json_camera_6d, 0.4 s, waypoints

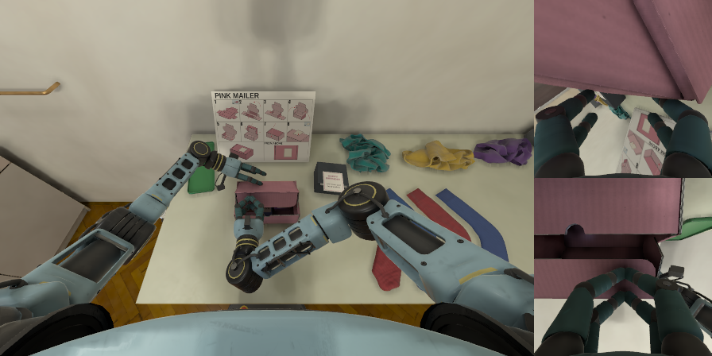R -51 82 613, 0 -64 77, -100 0 0, 0, tips 19 -2 130, 19 7 130, -19 7 130, -19 -3 130. L -42 -3 717, 83 34 45, -45 -8 89, 73, tips 19 45 131, 19 -45 131, -19 -45 131, -19 44 132. Base. Head 0 54. Camera 1466, 0 -58 -81
{"right": {"position": [-0.051, 0.082, 0.613], "rotation": [0.005, 0.768, 0.641, -1.000, 0.003, 0.003], "gripper": 0.000, "thumb": [0.019, -0.002, 0.130], "index": [0.019, 0.007, 0.130], "middle": [-0.019, 0.007, 0.130], "ring": [-0.019, -0.003, 0.130]}, "left": {"position": [-0.042, -0.003, 0.717], "rotation": [-0.337, 0.938, -0.083, -0.447, -0.082, 0.891], "gripper": 0.073, "thumb": [0.019, 0.045, 0.131], "index": [0.019, -0.045, 0.131], "middle": [-0.019, -0.045, 0.131], "ring": [-0.019, 0.044, 0.132]}, "base": [0.000, 0.000, 0.000], "head": [-0.002, 0.950]}

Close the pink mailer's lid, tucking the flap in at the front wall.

{"right": {"position": [-0.052, 0.103, 0.633], "rotation": [0.001, 0.709, 0.705, -1.000, 0.003, -0.002], "gripper": 0.000, "thumb": [0.019, 0.004, 0.126], "index": [0.019, -0.006, 0.123], "middle": [-0.019, -0.005, 0.123], "ring": [-0.019, 0.009, 0.123]}, "left": {"position": [-0.040, 0.007, 0.715], "rotation": [-0.402, 0.913, 0.069, -0.453, -0.264, 0.852], "gripper": 0.071, "thumb": [0.019, 0.044, 0.131], "index": [0.019, -0.043, 0.132], "middle": [-0.019, -0.044, 0.131], "ring": [-0.019, 0.045, 0.131]}, "base": [0.000, 0.000, 0.000], "head": [-0.002, 0.950]}
